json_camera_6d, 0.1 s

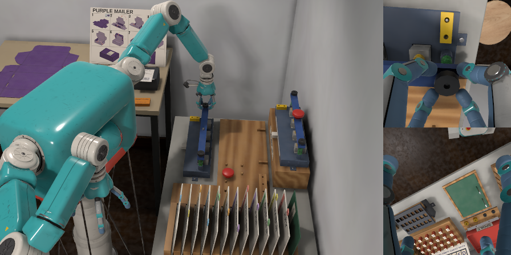R -246 218 1309, 0 78 62, 98 -12 16, 126, tips 0 -73 123, 72 0 123, 0 72 123, -72 0 123. L 63 -102 2184, -1 78 63, -70 -46 55, 34, tips 0 24 123, 24 0 123, 0 -24 123, -24 0 123. Base. Camera 1388, 1 -78 -62
{"right": {"position": [-0.246, 0.218, 1.309], "rotation": [-0.197, -0.612, 0.766, 0.980, -0.119, 0.157], "gripper": 0.126, "thumb": [0.000, -0.073, 0.123], "index": [0.072, 0.000, 0.123], "middle": [0.000, 0.072, 0.123], "ring": [-0.072, 0.000, 0.123]}, "left": {"position": [0.063, -0.102, 2.184], "rotation": [-0.716, 0.433, -0.547, -0.698, -0.459, 0.550], "gripper": 0.034, "thumb": [0.000, 0.024, 0.123], "index": [0.024, 0.000, 0.123], "middle": [0.000, -0.024, 0.123], "ring": [-0.024, 0.000, 0.123]}, "base": [0.000, 0.000, 0.000]}

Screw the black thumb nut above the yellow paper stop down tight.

{"right": {"position": [-0.246, 0.218, 1.309], "rotation": [-0.197, -0.612, 0.766, 0.980, -0.119, 0.157], "gripper": 0.126, "thumb": [0.000, -0.073, 0.123], "index": [0.072, 0.000, 0.123], "middle": [0.000, 0.072, 0.123], "ring": [-0.072, 0.000, 0.123]}, "left": {"position": [0.063, -0.102, 2.184], "rotation": [-0.314, 0.591, -0.743, -0.949, -0.204, 0.239], "gripper": 0.033, "thumb": [0.000, 0.023, 0.123], "index": [0.023, 0.000, 0.123], "middle": [0.000, -0.024, 0.123], "ring": [-0.023, 0.000, 0.123]}, "base": [0.000, 0.000, 0.000]}
